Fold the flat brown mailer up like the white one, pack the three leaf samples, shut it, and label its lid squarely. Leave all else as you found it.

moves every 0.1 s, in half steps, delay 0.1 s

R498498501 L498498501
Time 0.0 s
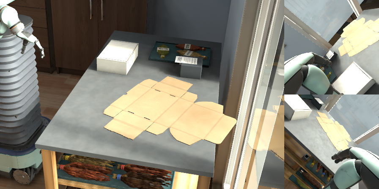C531 R384695660500600500597500475081t513490603i518589604m503590605e312703672 L440644731500600500403500525081t513510603i518411604m503410605e417622809

R498504501e500506496 L498504501e498478507
R498518501e500518489 L498518501e498452516
R498530501e499530481 L498530501e496450517
R502528499e485516422 L501528502e495462510
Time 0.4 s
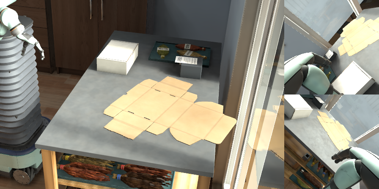C531 R384698660500600500597500475081t513490603i518589604m503590605e311705671 L440648731500600500403500525081t513510603i518411604m503410605e417617811

R502516499e473482367 L499514503e492464507
Re481472405 L496498500e491468504
L494492500
hold
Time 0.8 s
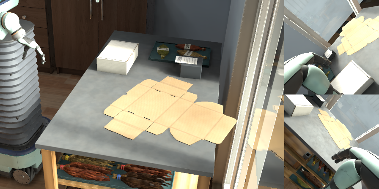C531 R385701660500600500597500475081t513490603i518589604m503590605e307704652 L440651731500600500403500525081t513510603i518411604m503410605e415609812

hold
hold
B501499500
B503494500
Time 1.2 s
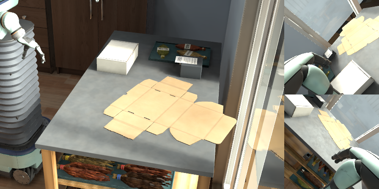C531 R385701660500600500597500475081t513490603i518589604m503590605e307704652 L440651732500600500403500525081t513510603i518411604m503410605e415609813

B506486501
B510477502
B514470502
B517464502
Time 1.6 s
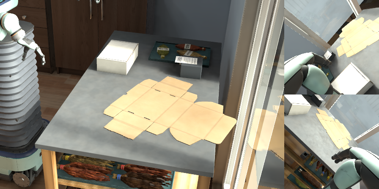C531 R386701653500600500597500475081t513490603i518589604m503590605e308704646 L441651725500600500403500525081t513510603i518411604m503410605e416609806

B520457503
B523451504
B525447504
B526443503
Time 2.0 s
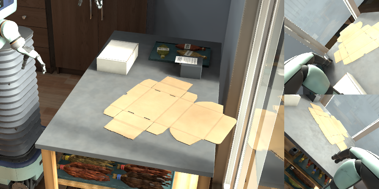C531 R391701632500600500597500476081t513490603i518589604m503590605e313704626 L445651704500600500403500524081t513510603i518411604m503410605e419609788

B528440503
B529438504
B529438505
R498498501 B529438504
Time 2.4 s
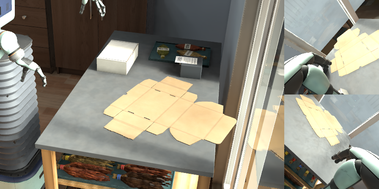C531 R398701604500600500597500477081t513490603i518589604m503590605e319704597 L451651676500600500403500523081t513510603i518411604m503410605e424609760

B529439504
B528441504
B526444504
B524448503
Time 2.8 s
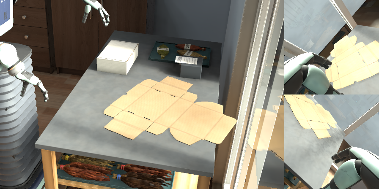C531 R405701576500600500598500478081t513490603i518589604m503590605e327704568 L458651649500600500402500522081t513510603i518411604m503410605e429609733

B522453503
B519459503
B516465503
B513472502
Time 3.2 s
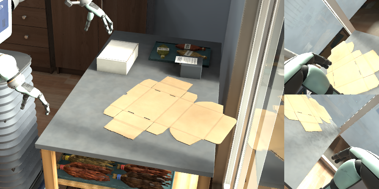C531 R411702555500600500598500479081t513490603i518589604m503590605e333704546 L462651629500600500402500521081t513510603i518411604m503410605e433609711

B510480501
B506487501
hold
hold
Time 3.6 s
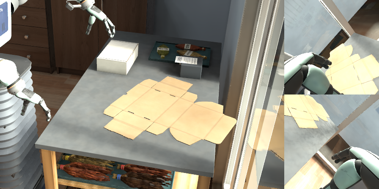C531 R413702547500600501598500480081t513490603i518589604m503590605e336704535 L465651621500600500402500520081t513510603i518411604m503410605e435609702

hold
hold
hold
hold
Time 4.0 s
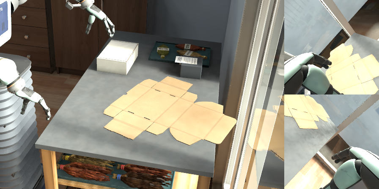C531 R413701548500600500598500480081t513490603i518589604m503590605e335704535 L464651622500600500402500520081t513510603i518411604m503410605e435609701

hold
hold
hold
hold
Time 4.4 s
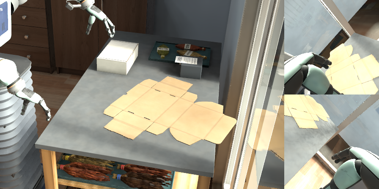C531 R413701547500600500598500480081t513490603i518589604m503590605e335704535 L464651621500600500402500520081t513510603i518411604m503410605e435609701

hold
Lt515493502i501494498m500497500
Lt540468497i502483491m500486497
Lt550441483i503476485m500473490
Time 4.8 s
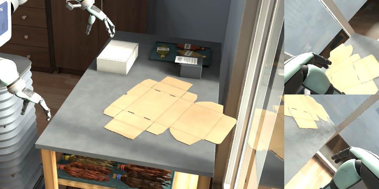C531 R413701547500600500598500480081t513490603i518589604m503590605e336704535 L464651621500600500402500520081t520508604i518409603m503409605e435609701

Lt534424466i504474479m500472488
Lt502429461m500475484
Lt485454473m500487490
Lm500492492
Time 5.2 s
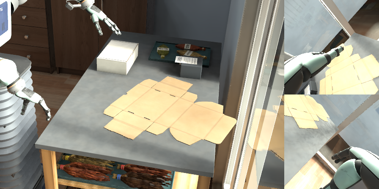C531 R413701547500600500598500480081t513490603i518589604m503590605e335704535 L464651621500600500402500520035t564428570i522383586m503377591e435609701

Lt489492497
Lt493496499
Rt515507502i501506498m500503500
Rt540533497i502517491m500513497
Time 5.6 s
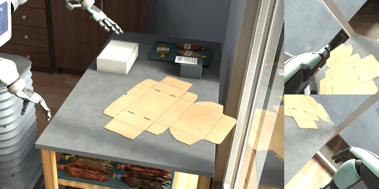C531 R413701547500600500598500480081t513490603i518589604m503590605e335704535 L464651621500600500402500520025t549414563i522382585m503372586e435609701

Rt550559483i503524485m500523493 Lt499499499
Rt534576466i504526479m500529487 Lt499499499
Rt499572461m500523487
Ri502510490m500517487 Lt501500500
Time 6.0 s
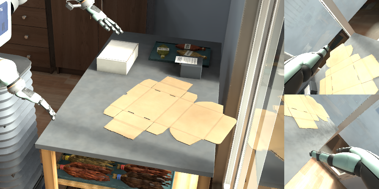C531 R413701547500600500598500480050t568552583i521613589m503616597e336704535 L464651621500600500402500520024t547413563i522382585m503371586e435609701

Rm500509491 Lt501500500
Ri500503496
Rt495503499i500502497
Ri500501499 L500500500501502502500t499500500
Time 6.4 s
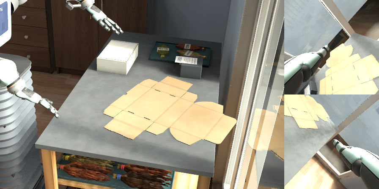C531 R413701547500600500598500480025t549586563i522619584m503628586e336704535 L464651621500600500402500520024t548413562i522382585m503371586e435609701

Ri500502497 L506508500501508504500
L516516498501516508500
Rt501500500i500501499 L527526498501522513500
L539538500499528515500
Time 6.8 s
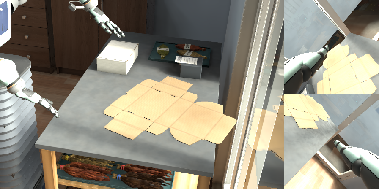C531 R413701547500600500598500480024t547587563i522619584m503629585e335704535 L467654621495600501404495528024t547413562i522382584m503371586e436612701

L548548503497534514500
L556558511494540513500
Rt499501500i500501499 L564570521492540507500
L572580530489538500500i500498497
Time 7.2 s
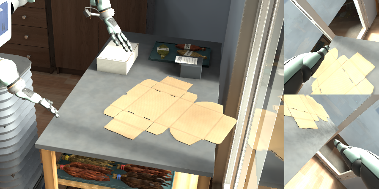C531 R413701547500600500598500480025t548587563i522620582m503629585e335704535 L478666622485599502417486553024t547413562i522382584m503371586e438625702

Ri500501499 L575590544488536496500
L572598558488532490500
L564600568490526485500
L555598571495520482500
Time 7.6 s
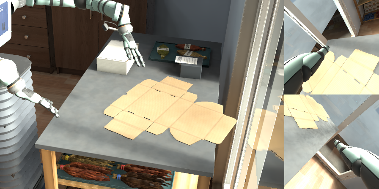C531 R413701547500600500598500480025t547587563i522621581m503629585e335704535 L495687632488599497433494574024t547413562i522382584m503371586e437643705

L544592571498514484500
L531580565501510485500
L520562552501508487500
L511538534503504490500
